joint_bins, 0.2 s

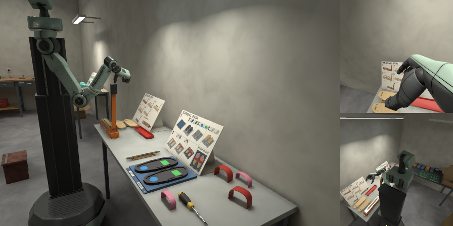R joints -65 21 126 52 -108 26, 77 490 431, -69 1 -72, 2 100 0, 58, tips 19 4 149, 19 109 150, 8 52 89, -13 48 80. Torso joints 771. Base. Camera 1810 -25 644, -85 47 -26, 48 88 1

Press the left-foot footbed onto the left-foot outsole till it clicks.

110 113 146 115 134 137 128 128 128 128 128 128 128 128 128 128 128 128 128 128 128 128 128
